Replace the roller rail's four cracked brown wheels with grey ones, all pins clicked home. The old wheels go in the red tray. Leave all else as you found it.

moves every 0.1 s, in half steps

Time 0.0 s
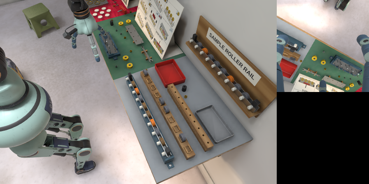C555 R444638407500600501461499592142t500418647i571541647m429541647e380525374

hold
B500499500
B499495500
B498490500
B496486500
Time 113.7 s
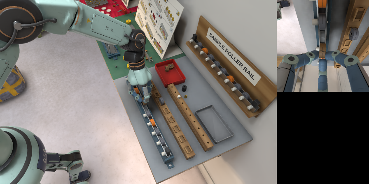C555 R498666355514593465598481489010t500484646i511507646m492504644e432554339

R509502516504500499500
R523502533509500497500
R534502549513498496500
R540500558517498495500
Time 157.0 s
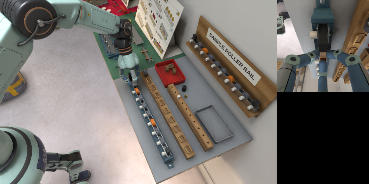C555 R485676386514593465598481489015t500485648i515509647m487507647e429566356

Rt500503498i496497498m502499499
Rt500506497i492495496m505498497
Ri493495497
R500496500
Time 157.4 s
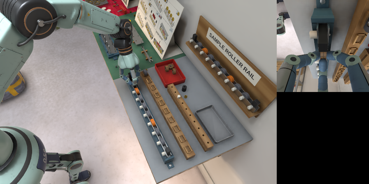C555 R485676386514593465598481489009t500487646i512509646m492505644e429566356

R500490500t500503499i496496498m500499500
R500484500t500502499m499500500
R500480500
R500474500i497496498
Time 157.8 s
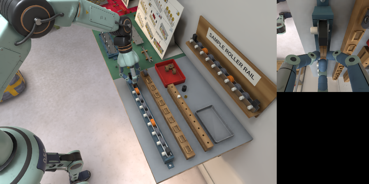C555 R485673386514593465598481489009t500486646i512509646m492505644e428564356

R500468500
R500468500
R500472500
R500482500
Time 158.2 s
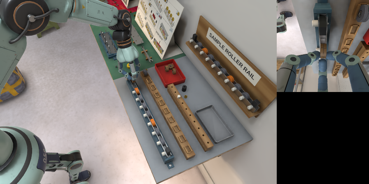C555 R485666386514593465598481489009t500486646i512508646m491505644e427561354

hold
hold
R519502507506500501500
R540502515512500500500
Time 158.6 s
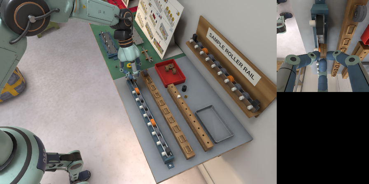C555 R488666387514594468598482488009t500486646i512508646m491505644e427561354

R557502520516500499500
R566502526520498500500
R578502530524498500500
R584502531529498499500
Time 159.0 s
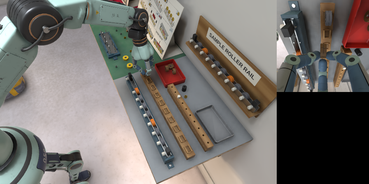C555 R503667394514598484598484486009t500486646i512508646m491505644e434568353

R588504532529498499500
R588506532527498499500
R580514531523498498500t500503499i497495498
R572522527518498499500t500504499m501500500
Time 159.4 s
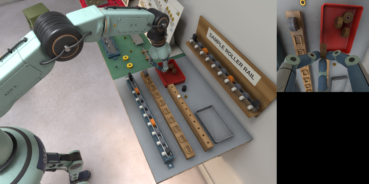C555 R521669401514599501598486485009t500486646i512508646m491505644e443581352

R559528523513498498500i497494498
R542532518t500504498
R521520510502500498500i496495498
R506508503i497495498
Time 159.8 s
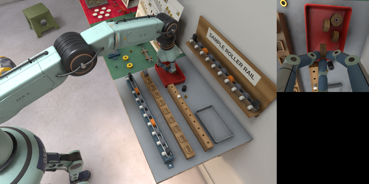C555 R529674404514599505598487485009t500486646i512508646m492505644e448598353

Rt500503499m499500501
hold
R500504500i497496498
R500518500
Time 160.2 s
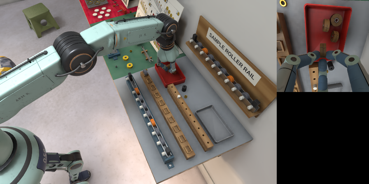C555 R529675404515599506598486485010t500486647i512508646m491505645e448598353

R500536500
R502546500
R500546500
R500538500
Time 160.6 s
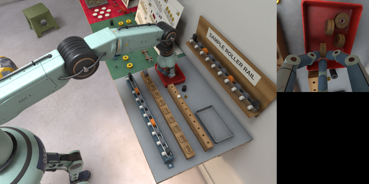C555 R529684404514599505598486485010t500486647i512508646m491505645e449603353

R500530500t500503499i498497499
R500516500t500501500i499499500
Rt500499500i501501500m499501500
Rt500496500i503501500m497502500
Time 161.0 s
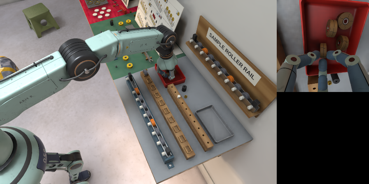C555 R529687404515599506598486485011t500485647i513509647m491505645e449605353

Rt500494500i505502500m495503500
hold
Ri502501500m496502501
Rm496502501
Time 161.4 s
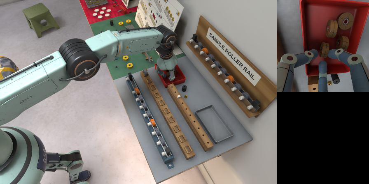C555 R529687404515599506598486485021t500480647i517511647m486508645e449605353

hold
hold
R500480500t500501500i500499500m499501501
R500460500
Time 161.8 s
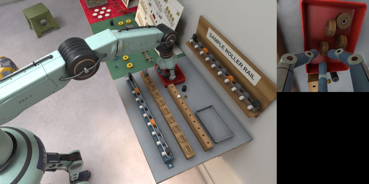C555 R529684404515599506598486485023t500480647i517510647m483509646e449604353

R496446499
R488442500500500502500
R462450505497500508500
R435466509496500511500
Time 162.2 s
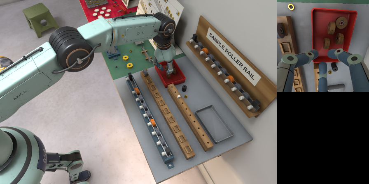C555 R523673405511599504598489485023t500481647i517510647m483510647e447594353

R421484508496500513500
R419498508493500515500
R428506507494500513500
R438508507496500509500
